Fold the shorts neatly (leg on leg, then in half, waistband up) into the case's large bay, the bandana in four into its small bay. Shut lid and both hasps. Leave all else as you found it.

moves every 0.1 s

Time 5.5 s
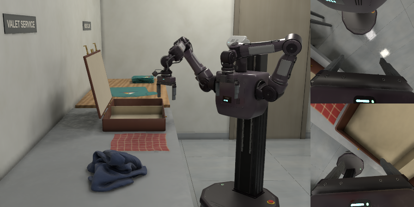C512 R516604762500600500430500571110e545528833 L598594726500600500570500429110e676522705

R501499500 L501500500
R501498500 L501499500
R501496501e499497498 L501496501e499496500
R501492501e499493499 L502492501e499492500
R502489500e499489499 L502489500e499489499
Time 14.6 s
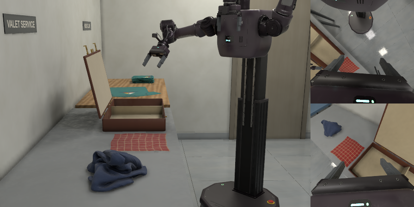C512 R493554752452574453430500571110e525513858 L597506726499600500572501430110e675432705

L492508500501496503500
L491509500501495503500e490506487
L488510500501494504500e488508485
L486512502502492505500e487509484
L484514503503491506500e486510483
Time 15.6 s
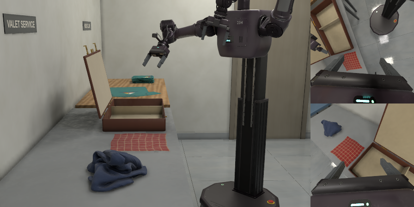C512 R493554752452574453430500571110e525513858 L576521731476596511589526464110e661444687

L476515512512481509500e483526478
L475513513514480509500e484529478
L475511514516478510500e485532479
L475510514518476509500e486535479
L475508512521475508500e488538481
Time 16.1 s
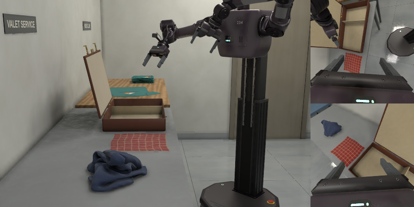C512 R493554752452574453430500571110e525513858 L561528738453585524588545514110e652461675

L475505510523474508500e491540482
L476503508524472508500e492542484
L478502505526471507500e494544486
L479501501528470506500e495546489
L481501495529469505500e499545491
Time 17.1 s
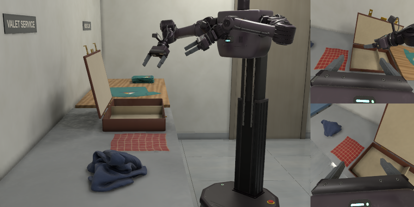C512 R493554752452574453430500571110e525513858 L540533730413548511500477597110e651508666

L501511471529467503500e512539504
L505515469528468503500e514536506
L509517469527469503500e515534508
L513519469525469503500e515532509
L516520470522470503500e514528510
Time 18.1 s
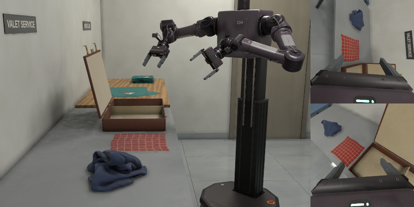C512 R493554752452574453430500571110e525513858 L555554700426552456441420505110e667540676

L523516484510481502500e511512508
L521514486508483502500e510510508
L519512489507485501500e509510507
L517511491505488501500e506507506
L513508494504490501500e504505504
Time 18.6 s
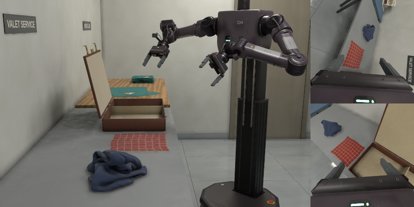C512 R493554752452574453430500571110e525513858 L565562693439556444446419477110e673545680

L510505495503493501500e503505504
L507503498501496500500e501503502
hold
L501500500500500500500
hold
hold
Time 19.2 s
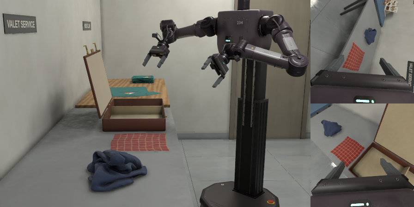C512 R493554752452574453430500571110e525513858 L567563692442557443448419473110e674546680

hold
hold
L502499500
L503499501
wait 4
Re500510498
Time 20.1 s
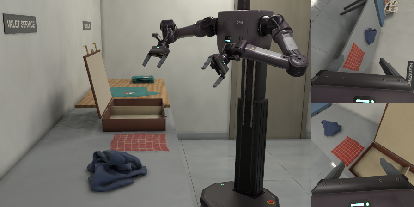C512 R493554752452574453430500571110e525513858 L567563692442557443448419473110e675546681

Re502521495
Re503526493
Re503527491
Re504530488
Re506534485
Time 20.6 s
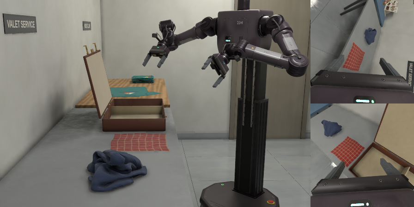C512 R493554752453574453430500571110e527526854 L567563692442557443447419473110e675546681

R502499501500500500500e506527486 L502499500
Re503514492
hold
hold
hold
B502502499
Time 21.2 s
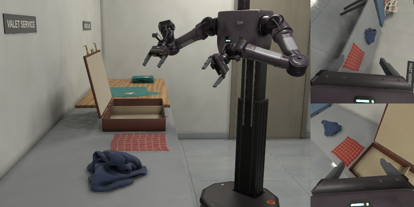C512 R493554752453574453430500571110e529533851 L568563692442557443448419473110e675546681

B505506497
B508510494
B510514492
B513518490
R502499499 B517522487
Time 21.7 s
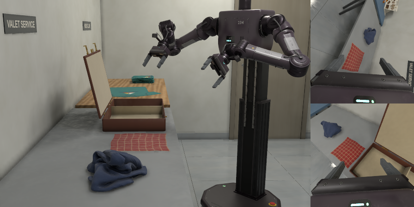C512 R493554748451574454431500573110e531533846 L566563686440557444447419474110e673546672

B520526485
B522529483
B524532482
B527535480
B529538478
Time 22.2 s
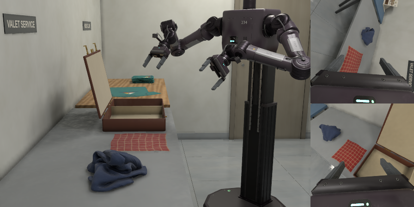C512 R493554737448574458437500577110e537533832 L562563671437557448445419478110e667546649

B532540476
B534543474
B536546473
B538549472
B540550471
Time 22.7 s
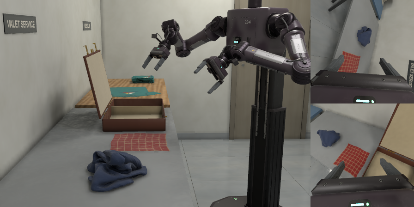C512 R491554721444574463445500583110e545533811 L552563648432557455443419483110e655546616

B541552470
B542553469
B543554468
B544556467
B545557467
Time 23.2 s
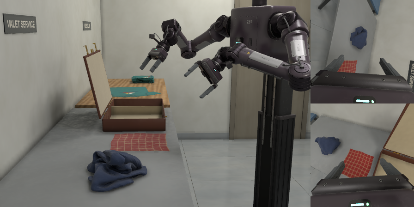C512 R487554702440574470455500589110e551533785 L539563622427557463442419490110e637546577

B545557466
B545557466
B545557467
B545557467
B545556467
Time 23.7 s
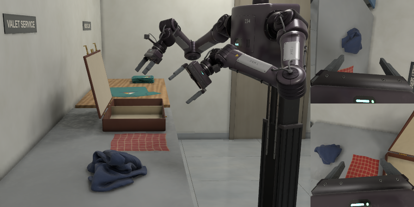C512 R480554682437574478467500595110e554533756 L521563595423557473441419498110e612546539

B544555467
B543554468
B542554469
B541552470
B539550471
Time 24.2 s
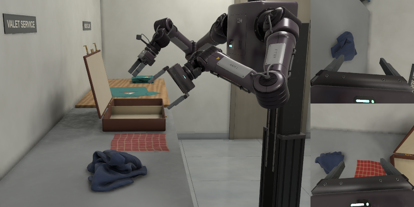C512 R470554664435574486479500598110e554533728 L500563573420557483441419505110e584546506

B538548472
B536546473
B534543474
B531540476
B529538478
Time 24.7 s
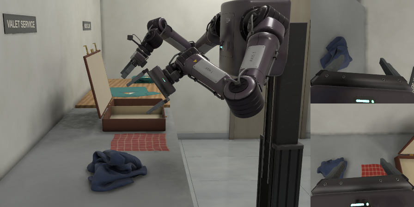C512 R461554650434575493489500599110e551533706 L481563557419558492442419511110e558546481

B527535480
B525532482
B522528484
B519524485
B516521487
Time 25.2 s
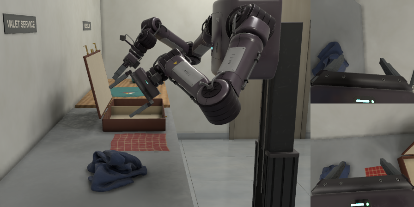C512 R454554641433575498496500600110e547533691 L468563546418558497443419515110e539546466

B513518490
B510514492
B507510494
B504506497
hold
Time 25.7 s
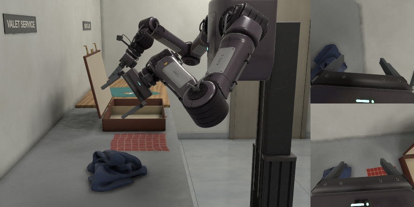C512 R451554638433575500499500600110e546533684 L463563543418558499443419517110e531546460

hold
hold
hold
Le498495496
Le498492494
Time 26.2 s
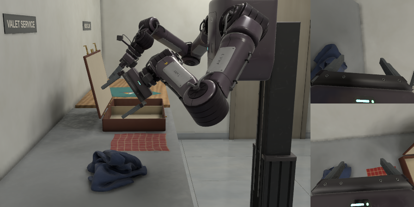C512 R451554638433574499499500600110e545533684 L463563543418557499443419517110e531545460

Le498492494
hold
L501502500501500497500e509512505
L501505499501499494500e521529514
L500508496501498491500e529539525
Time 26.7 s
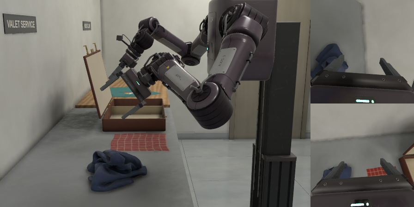C512 R451554638433574499499500600110e545533684 L462564543421561499439422516110e535549461

L499509495501498489500
L499510495502497488500
L500511494502497487500
L500512494502497485500
L499513494502497485500
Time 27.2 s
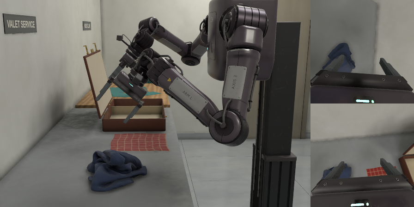C512 R451554638433574499499500600110e545533684 L461570540439579499421440510110e552569486

L499512495501497485500
L500511495501496485500
L500511495502496485500
L500510495502497486500
L500508495502498488500
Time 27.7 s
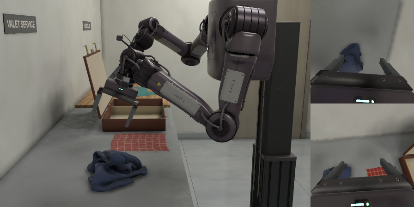C512 R451554638433575499499500600110e545533684 L461577538465594499406465503110e551572508

L501507496502498489500
L501506496501498491500
L501504497500498494500
L501502498500499497500
hold
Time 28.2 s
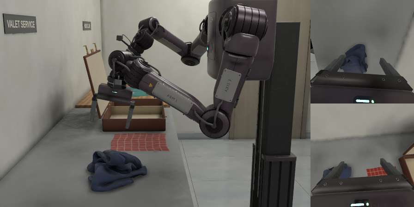C512 R451554638433574499499500600110e545533684 L460580537479598499402479499110e547571515

hold
hold
R501499498
R500499497501499501500
R498499495502497502500
R497499493503495503500
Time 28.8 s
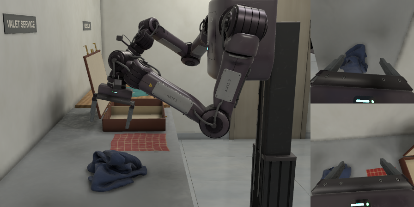C512 R451554637432574499497499600110e545533684 L460580537479598499402479499110e547571515

R495499491504495503500e497509495
R494499489505494504500e497511493
R493499488506493505500e499511493
R493499487507492505500e500512493
R493498486507492506500e500513492
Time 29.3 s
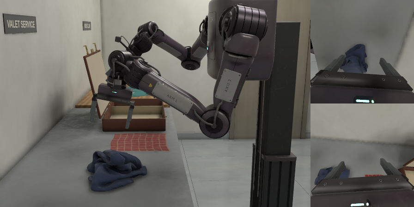C512 R446555632427568497485488598110e545538681 L460580537479598499402479499110e547571515

R493498486508492506500e501514491
R493499487510492506500e501515490
R493499487511493506500e502516489
R494499488512493506500e502517487
R495500489513493505500e503517487
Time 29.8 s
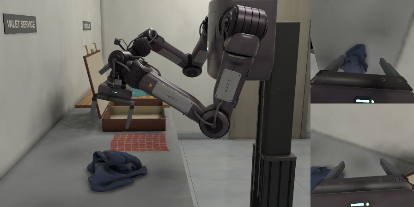C512 R442555625420561498473467590110e546546675 L460580537479598499402479499110e547571515

R497501491514494504500e504517486
R499502493514495503500e506516485
R501504494515496501500e506516484
R503506495516496499500e505516483
R505508496515496497500e506515482
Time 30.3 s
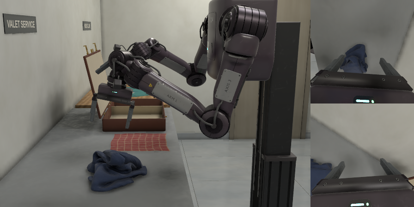C512 R441557622419558507466443575110e549556666 L460580537479598499402479499110e547571515

R508511498515496494500e507514482
R511513499515496492500e507513482
R513515499515495491500e507513483
R516517498514494489500e508513482
R518518498512494487500e508511481
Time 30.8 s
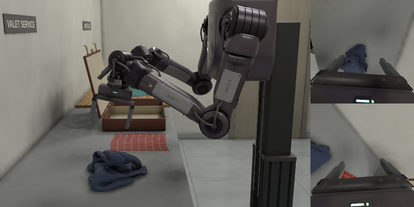C512 R447566621428567517450433554110e554564656 L460580537479598499402479499110e547571515

R520519497510493485500e508510481
R523521496509492484500
R525520494508491484500e508509481
R525519493506490484500e507507483
R526519491504490484500e508506483
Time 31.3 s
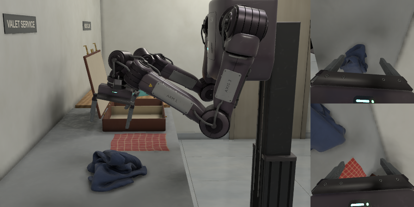C512 R459577619448584518424445534110e560570645 L460580537479598499402479499110e547571515

R527518490503489485500e508506482
R526516489501489485500e507505483
R525514488499489486500e506504484
R524512488499489487500e506503485
R522511488498490489500e505503487
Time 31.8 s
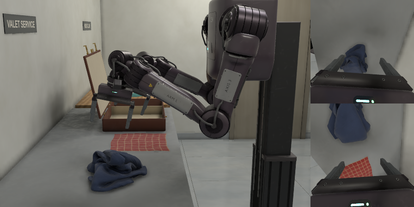C512 R473586613470595510406469515110e566572636 L460580537479598499402479499110e547571515

R520509489497491490500e504503488
R518507490497492492500e504502489
R515505491498493493500e503501491
R513503492498494494500e501501493
R510502494498495496500e501501494
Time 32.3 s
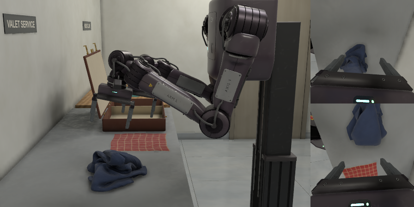C512 R481589608483599503402483503110e568573631 L460580537479598499402479499110e547571515

R506501496498497498500e501501496
R503501498499499499500e499500498
R502500499e498500499
Re498500499
hold
hold
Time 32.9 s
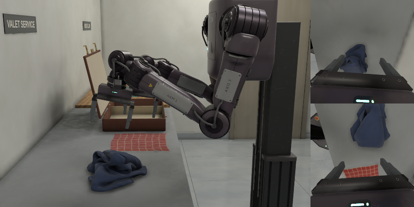C512 R483590607486599500401486499110e569573630 L460580537479598499402479499110e547571515

R497501498500503500500
R492502496499505501500
R487502495499507501500
R484502494499509501500
R482503492498510501500
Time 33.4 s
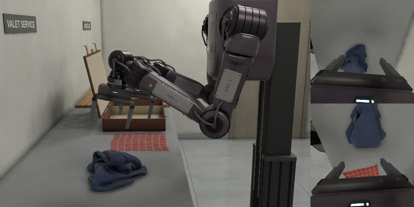C512 R477591605485599500402485510110e564573630 L460580537479598499402479499110e547571515

R480504492498511501500
R479504492498512501500
R477505491497513501500
R476505490497514501500
R476505491498514502500
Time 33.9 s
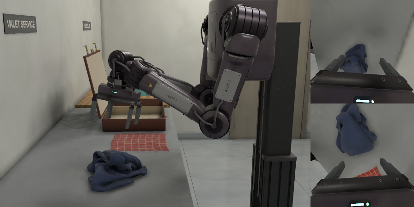C512 R464595600484599499407485534110e553573626 L460580537479598499402479499110e547571515

R476505491498514502500
R476506491497514502500
R477506491497515502500
R478507492497515501500
R480507492498514501500
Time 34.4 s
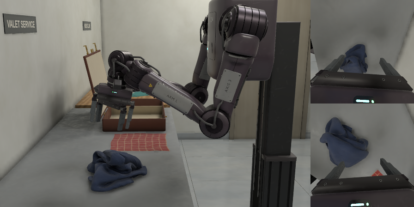C512 R451599595481598499421486560110e542570622 L460580537479598499402479499110e547571515

R482507493498514502500
R484508494497513502500
R487508495497512501490
R489509496498512500500
R490511496499513499500
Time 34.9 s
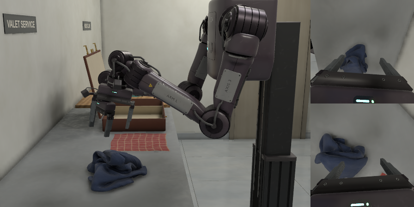C512 R442604592480598500439487578105e536568617 L460580537479598499402479499110e547571515

R492513496498513498500
R492515497498513498500
R493517497498513498500
R493519498498513498500
R493519497498513498500
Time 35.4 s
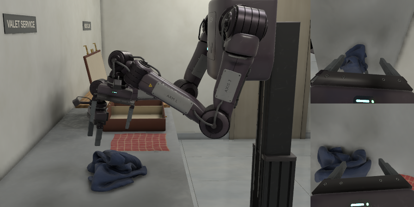C512 R436613590485599501460493592100e531565611 L460580537479598500402479499110e547571515

R493520497498513498500
R494520498498512498500
R495520498498512498500
R495518498498512499500
R496517498499511499500e489492494
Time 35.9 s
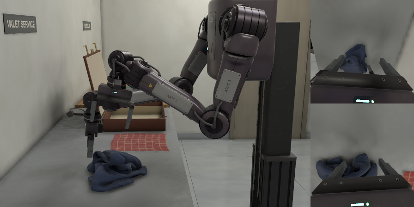C512 R432625589489599501484498599100e525561604 L460580537479598500402479499110e547571515

R497516498499509499500e489493498
R497514499499508499500e489492499
R497511498499507499500e489492498
R498508499499506499500e490492498
R500504500
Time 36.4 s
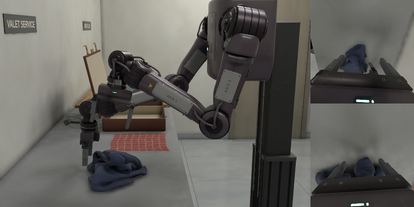C512 R430632588491600501498499600100e521557603 L460580537479598500402479499110e547571515

R501500500
hold
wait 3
R501499501
R501499502
hold
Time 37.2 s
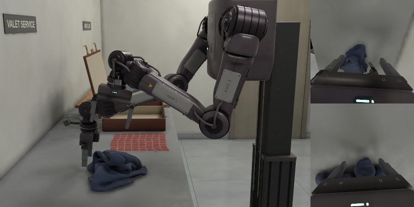C512 R430633588492600501499499600100e520557603 L460580537479598500402479499110e547571515

hold
hold
R503502500
R504506501
R505510501500500499500
R506512501500500498500
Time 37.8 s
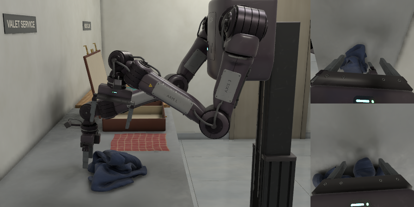C512 R431636589492600501499499600100e520557603 L460580537479598500402479499110e547571515

R506513501
R506513501499500499500
R506511500
R505507500500500499500
hold
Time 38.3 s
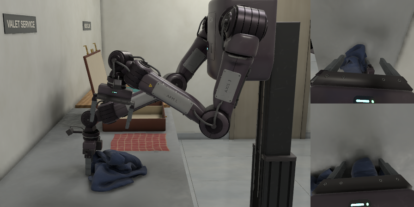C512 R433643589495600500499500600100e519556603 L460580537479598500402479499110e547571515

hold
hold
R502499501
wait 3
R502501500
R502502500
R502502500
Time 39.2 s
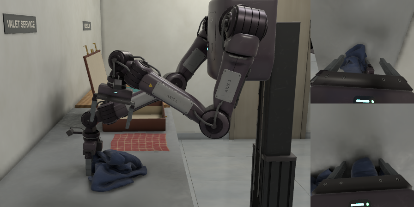C512 R433643589495600500499500600100e519556603 L461580537479598500402479499110e547571515

hold
hold
R502502500500500500485
hold
hold
hold
